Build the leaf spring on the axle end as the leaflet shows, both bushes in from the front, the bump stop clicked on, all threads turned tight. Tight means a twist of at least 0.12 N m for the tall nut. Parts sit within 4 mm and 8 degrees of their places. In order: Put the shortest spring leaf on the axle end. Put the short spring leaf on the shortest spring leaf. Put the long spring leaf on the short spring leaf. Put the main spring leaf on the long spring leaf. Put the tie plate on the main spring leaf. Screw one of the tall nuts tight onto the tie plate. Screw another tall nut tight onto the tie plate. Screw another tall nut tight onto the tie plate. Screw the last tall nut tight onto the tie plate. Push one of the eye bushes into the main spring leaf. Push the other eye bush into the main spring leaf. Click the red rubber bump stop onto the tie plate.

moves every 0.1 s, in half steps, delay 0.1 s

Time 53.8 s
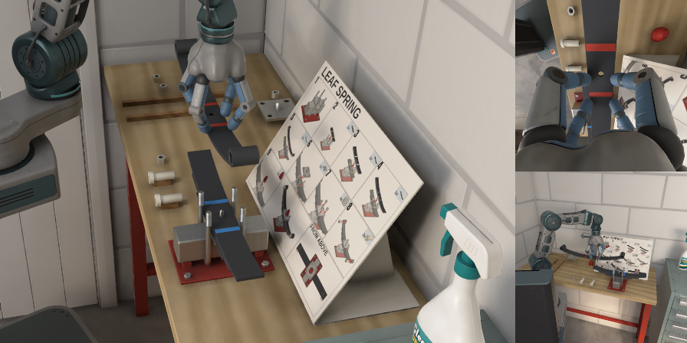C534 R489683563500600499588500453053t500464656i535500657m500535657r464500656e424613595

R516488390
R517494392
R514500391
R515504393
R514508403502502499500
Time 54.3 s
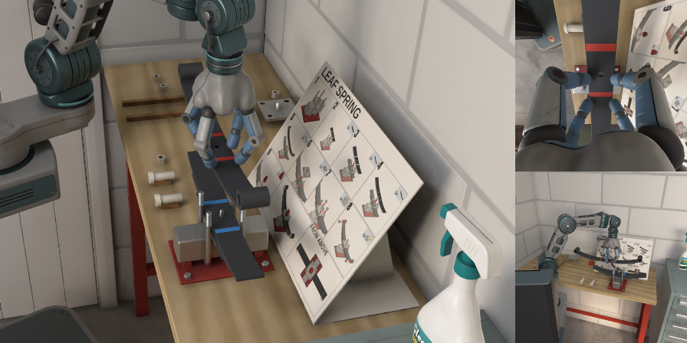C534 R494683531500600500588500453053t500464656i535500657m500535657r464500656e437617578

R512510415
R507512432
R507512448
R505514468
R502512483
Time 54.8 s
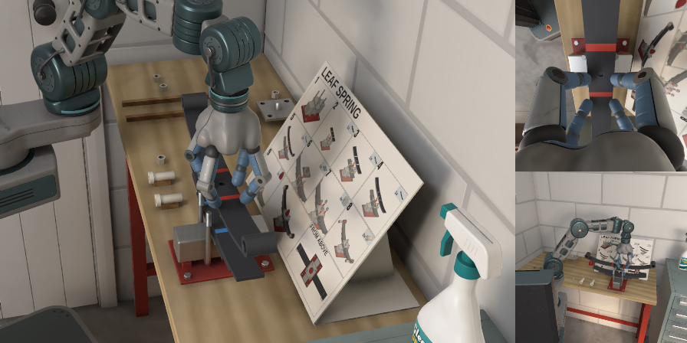C534 R497688511500600500588500452053t500464656i535500657m500535657r464500656e445622562

R499502494
R497494499
hold
hold
R498490501505500502500
hold
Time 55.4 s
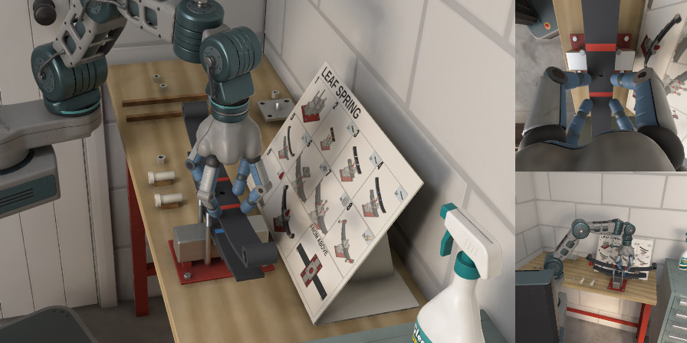C534 R497691509500600499588499452053t500464656i535500657m500535657r464500656e445623561

hold
hold
hold
hold
hold
R497490502
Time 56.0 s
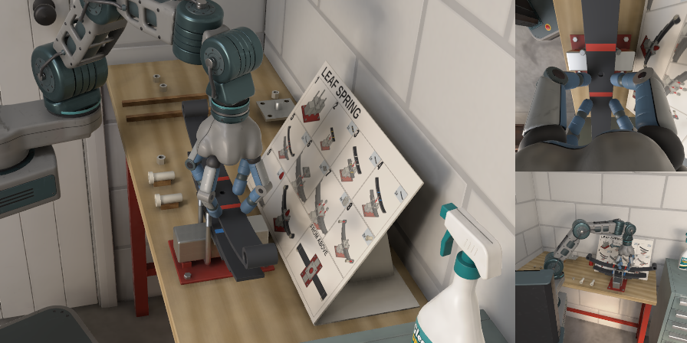C534 R497690509500600500588500452053t500464656i535500657m500535657r464500656e446623560

hold
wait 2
R497496502504500500500
R496502505505500502500
R497506502
R499508503
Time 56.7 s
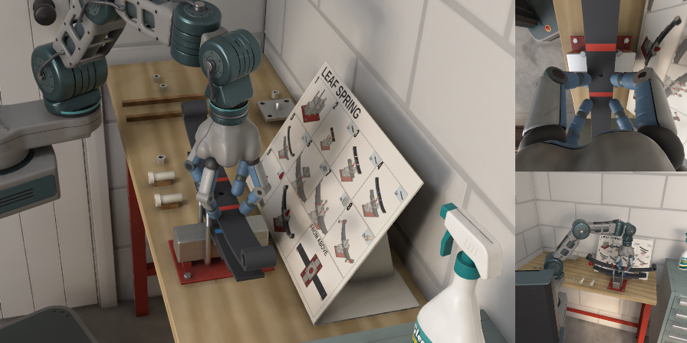C534 R497692510500600501588501452053t500464656i535500657m500535657r464500656e445623560

R498510501
R497512502
R497512502
R499512503e498510501
R498510501
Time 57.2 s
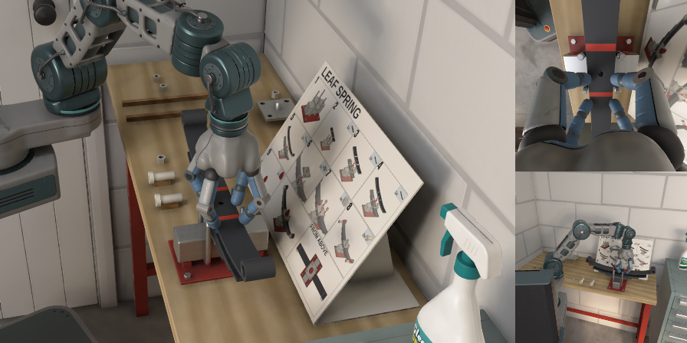C534 R497697510500600501588501452053t500464656i535500657m500535657r464500656e446624560

R498508501
R497506499
R498506501
R498502501
R498500501
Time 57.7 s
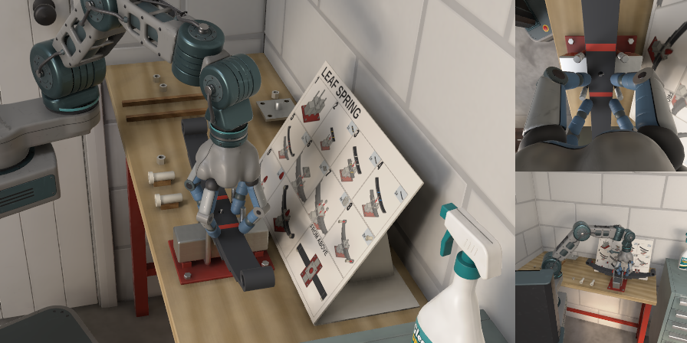C534 R497701510500600501588501452053t500464656i535500657m500535657r464500656e446626559

hold
hold
R500490500503500501500
hold
hold
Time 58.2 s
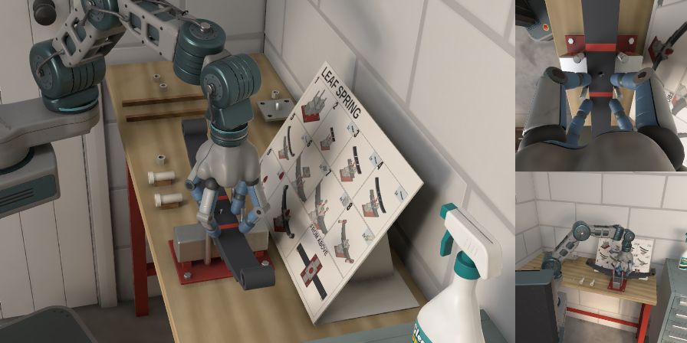C534 R497701510500600501588501452053t500464656i535500657m500535657r464500656e447626560

hold
R497500499500500500500t500534482
Rt500528486i457500474m500457475r543500476
R498500501t500513496i479500491m500479492r521500492
Rt500498500i501500499m500501499r499500500
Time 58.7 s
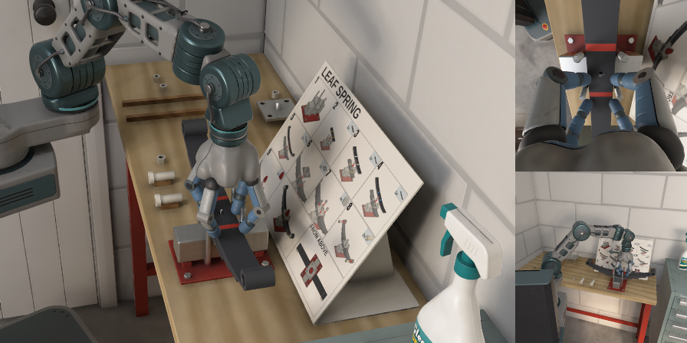C534 R497701510500600500588500452053t500464656i535500657m500535657r464500656e447626560

Rt500495501i506500500m500506500r494500501
Rt500494501i508500500m500507500
Ri507500501m500507501r493500501
Rt500498501i503500501m500503501r497500501
Rr499500500
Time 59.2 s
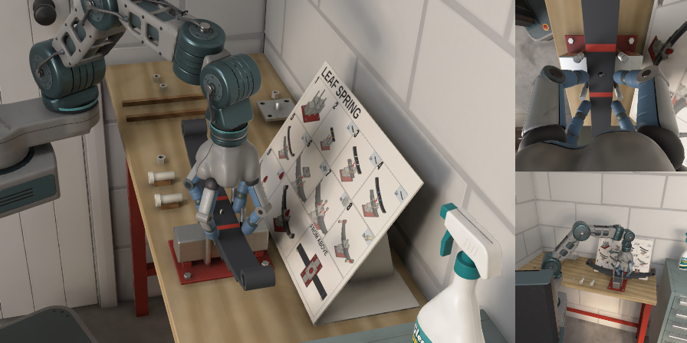C534 R497701510500600501588500452064t500458657i542500657m500541657r459500657e447626560

Rt500501500i499500500m500499500r501500500
Rm500499500
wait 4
R502500499502500499500
hold
hold
hold
R499488503
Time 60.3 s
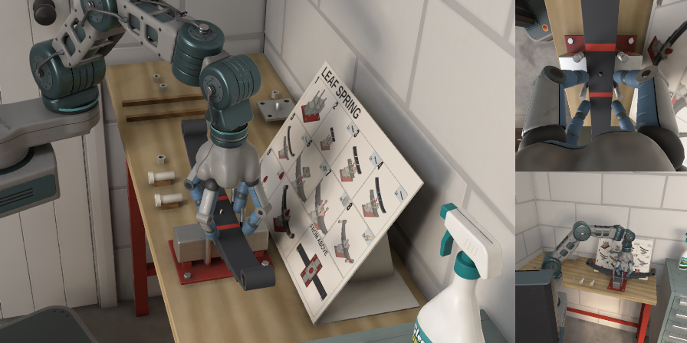C534 R497701510500600501588501452064t500459657i542500657m500542657r458500657e447626559

R498476501
R498460501
R500450500t500506500i494500500m500494500r506500500
R502446508499502498500t500512500i488500500m500488500r512500500
R503450521498504497500t500512500i488500500m500488500r512500500
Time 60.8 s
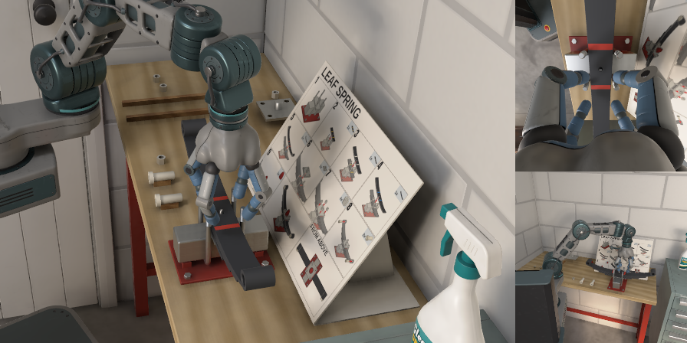C534 R497692510500600501588500452058t500462657i539500657m500539657r461500658e446624560

R506456552490506487500t500511500i488500500m500488500r512500500
R509466580483510478500t500505499i493500498m500493498r507500498
R508474599478512469500t500516493i477500489m500477489r524500489
R510484602478514464500t500505498i493500497m500493497r507500497
R511492609485516462500t500513494i481500491m500481491r519500491
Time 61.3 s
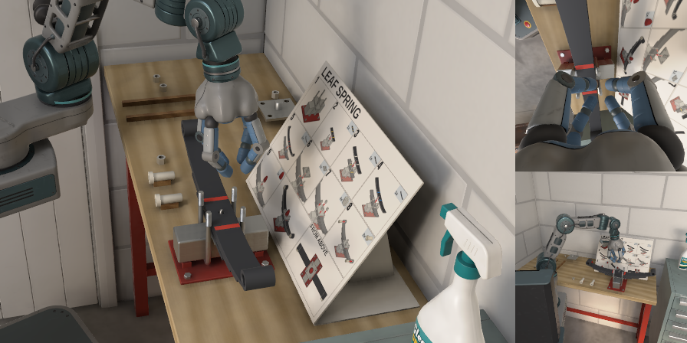C534 R500683528518597487581478446018t500480654i518500653m500518653r482500653e434616578

R512496618494516465500t500497502i504500503m500504503r496500503
R513498624504518475500t500506498i490500496m500490496r510500496
R514502626513520483500t500491505i513500507m500512507r487500507
R516506625519520489500t500492504
R511510625521520493500
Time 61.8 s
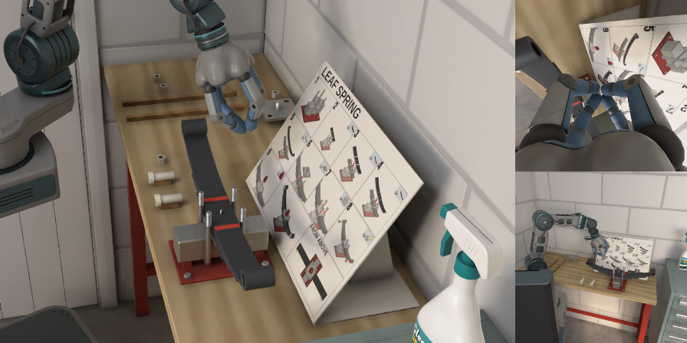C534 R503683556538591482565460435010t500484654i512500652m500513652r488500652e415611599

R509514626522520494500m500506502
R509518626524520493500
R508522624524520493500
R507526622522520494500
R505530622523518496500
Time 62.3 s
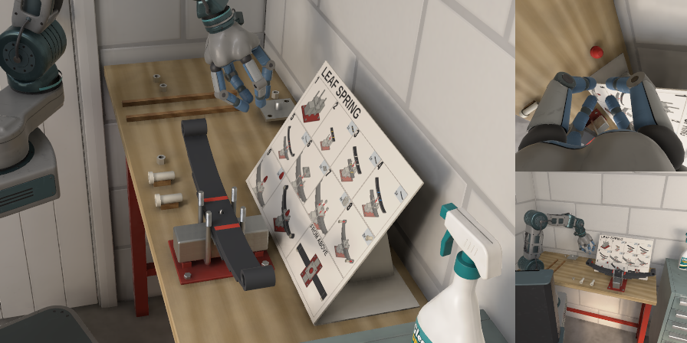C534 R507687593542590494547472416030t500475657i524500657m500524657r476500658e410611607

R504532620526516497500
R504536617528514496500
R505538614528514496500
R505538603521512497500e512518525
R505536587515508498500
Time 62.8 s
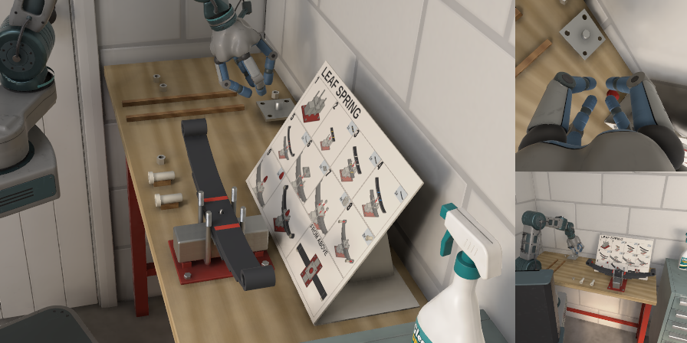C534 R508697624545589508533491406030t500475657i525500657m500524657r476500658e412613613

R506534568510506497500
R510530550506504499500
R512528533504504500500
R509524520
R507514508
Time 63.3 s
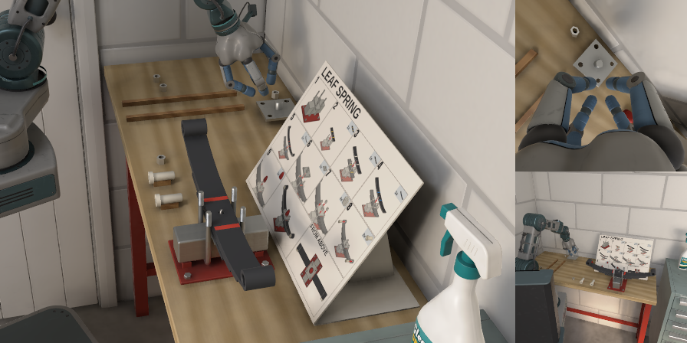C534 R510704639546588511528498404030t500475657i525500657m500524657r476500658e416617619

hold
hold
hold
hold
R511502507500500504500
R524508518501500511500
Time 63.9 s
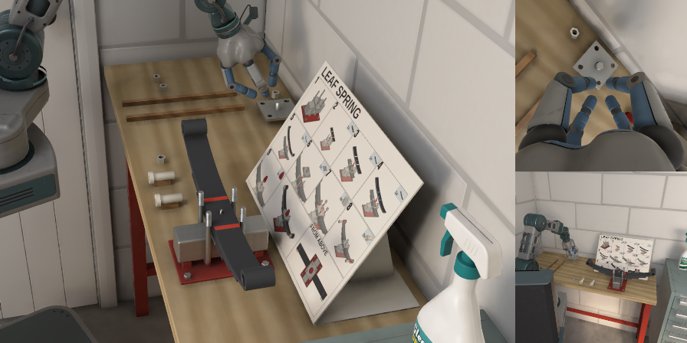C534 R511706640546588512528498404030t500475657i525500657m500524657r476500658e417618619

R536516523504498523500
R537518525505498534500
R532522521505498536500
R526526517503498530500
R519528512503498517500
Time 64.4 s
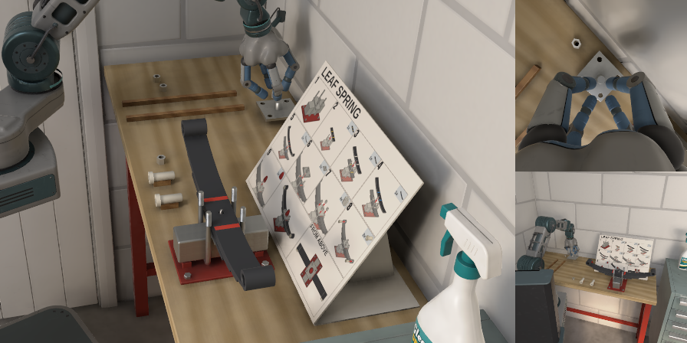C534 R518710645526596514529507404030t500475657i525500657m500524657r476500658e436625619

R511526507
R506524506
R505522504
R505522504
R504520502501500502500
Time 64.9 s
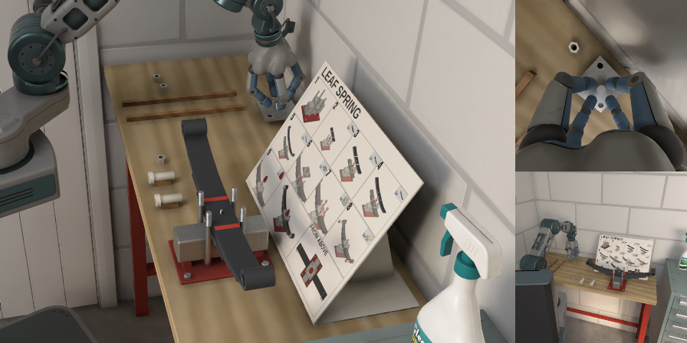C534 R521718647518597516529510405030t500475657i525500657m500524657r476500658e444630620

hold
R502504499
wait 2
Rt500505500i495500500m500495500r504500500
hold
Rt500505500i495500500
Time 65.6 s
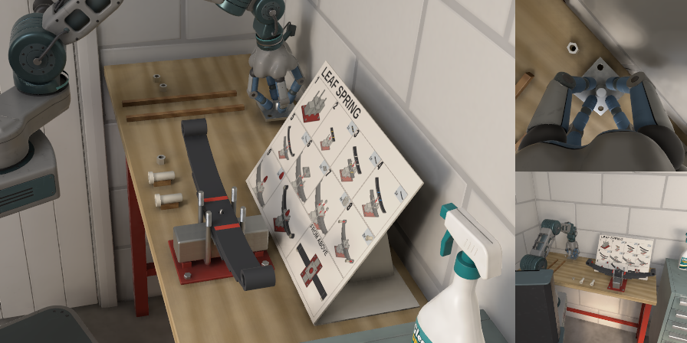C534 R522719648517597516529510405029t500476658i524500657m500524657r477500657e446631620

R500502500t500505500i495500500m500495500r503500501
Rt500505500i495500500m500495500r503500501
Rt500501500i495500500m500495500r504500501
Rt500506497i491500496m500492496r507500497
Rt500518489i474500484m500475484r524500485
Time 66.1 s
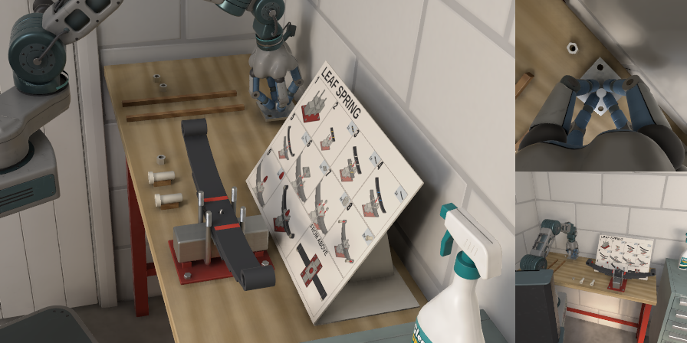C534 R522719648517597516529510405017t500482658i518500658m500518658r482500658e446631620

Rt500528481i460500469m500461470r538500470
Rt500530479i457500464m500458465r541500465
Ri458500465m500459466r541500466
Rr540500467
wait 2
R500488500
R500474500
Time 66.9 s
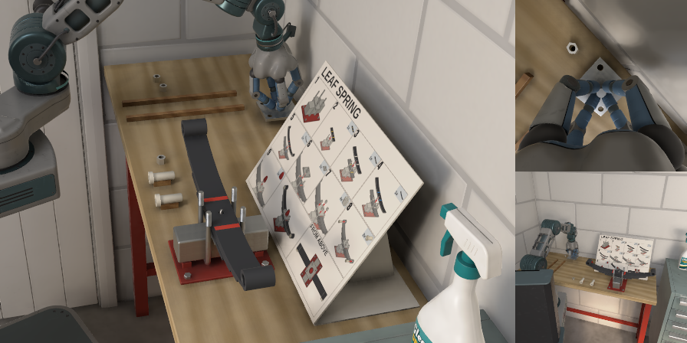C534 R522720648517597516529510405013t500484656i516500657m500516657r484500656e446631620

R501462497
R498454492501500497500
R491444475501500493500
R483434454498500485500
R473428428493502476500
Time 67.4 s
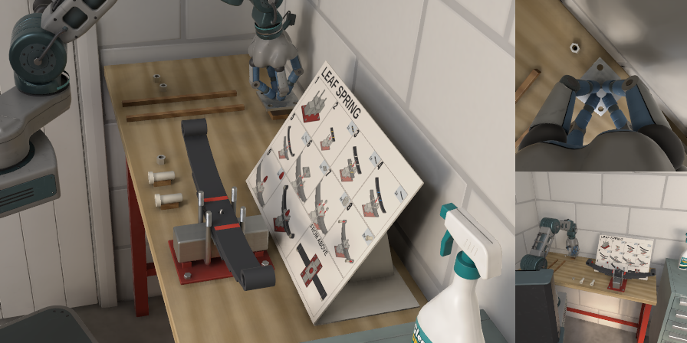C534 R521711646519597516529510405013t500484656i516500657m500516657r484500656e442627618

R466430411490504471500
R464434401488504470500
R465438393486504476500
R468440392486504487500
R472444390487504498500t500528481
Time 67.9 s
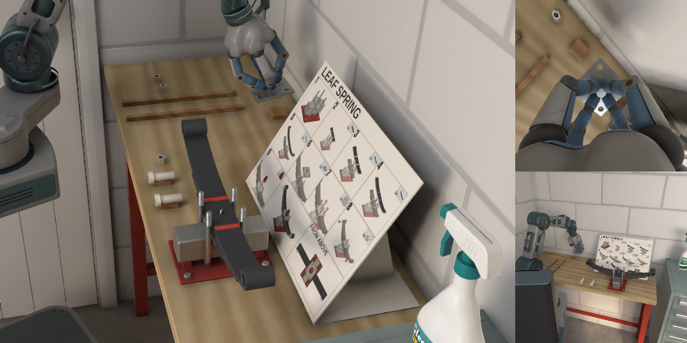C534 R513693622542590507527495404013t500484656i516500657m500516657r484500656e417614613

R475448388488504502500
R478452384489504504500
R478456384489502504500
R481460382489502504500
R485468380487504505500
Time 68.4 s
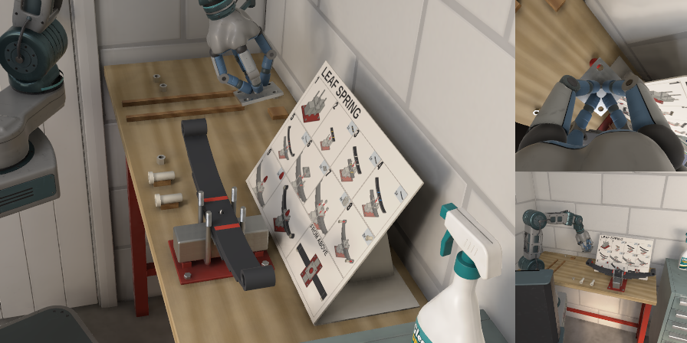C534 R506680593543590497524485404013t500484656i516500657m500516657r484500656e409610607

R485476377487504505500
R484486375489504504500
R483494376489502504500
R483504376492502507500
R484512378501502511500e548514447
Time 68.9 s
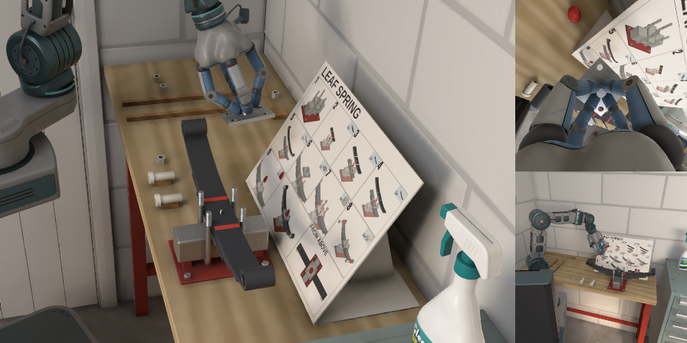C534 R502675563539591487523477405013t500484656i516500657m500516657r484500656e412609601

R485518380517500518500
R483522385529496523500
R485524396532496521500
R484526410532496516500
R486526430525496511500t500528482i458500464r540500466
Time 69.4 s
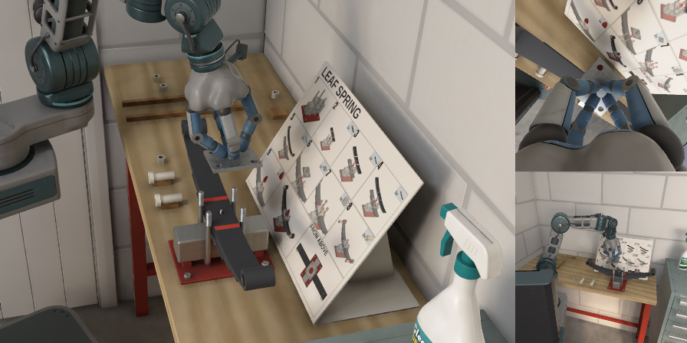C534 R497681530524597502527495404013t500484656i516500657m500516657r484500656e429614576

R487526445517498506500
R493526467511500503500
R495522482
R498512492
R499502498
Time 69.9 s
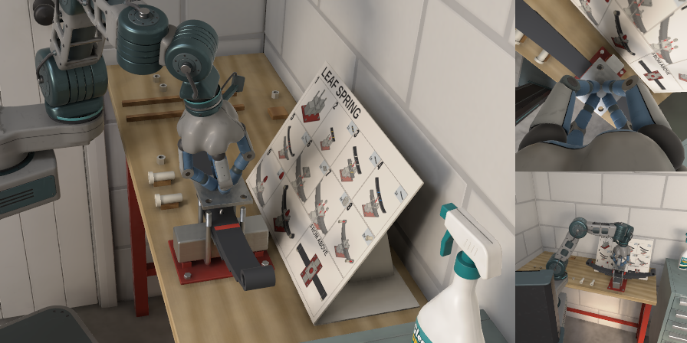C534 R494688517517597516528510405013t500484656i516500657m500516657r484500656e436618555

hold
hold
hold
R501502502499498498500
R501508502
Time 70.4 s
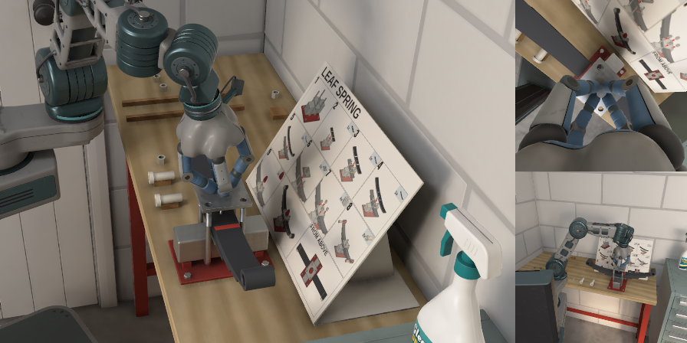C534 R494689517518597516528510405013t500484656i516500657m500516657r484500656e436619555

R499512503499500498500
R498514501
R498514501
R497514499
R498514501
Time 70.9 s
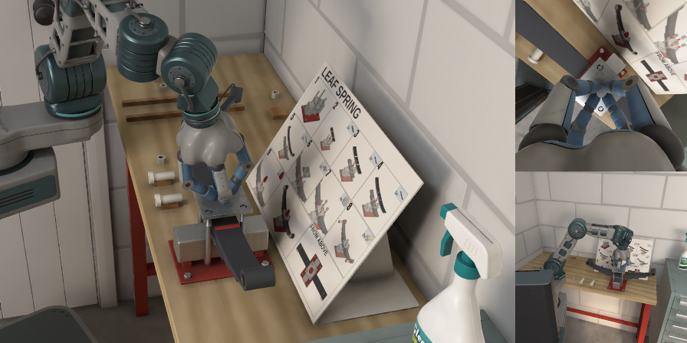C534 R494693517519597515528509405013t500484656i516500657m500516657r484500656e436619557

R498516501
R500514500
R500512500
R500510500e501512502
R498510501
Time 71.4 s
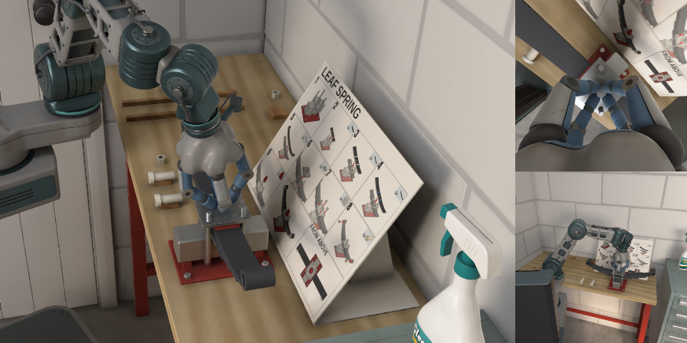C534 R494697517519597515528509405013t500484656i516500657m500516657r484500656e436621557

hold
hold
hold
R500498500
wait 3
R500500500t500523486i462499470m500463472r536499472
Rt500510495i482500490m500483491r517500491
Rt500499500i501500500m500501500r499500500
Rt500497500i503500500m500503500r497500500
